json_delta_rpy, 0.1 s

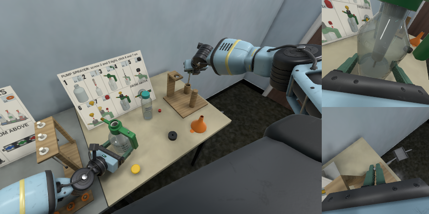R 709 -469 934, 61 -20 -77, -31 -95 0, 6. L 494 4 804, 59 -72 -36, -77 -63 1, 91. Base. Head -24 47. Camera 147 -32 1383, 62 -28 -74, -41 -91 0

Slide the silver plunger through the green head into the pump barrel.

{"right": {"grip": 0.00}, "left": {"grip": 0.77}}
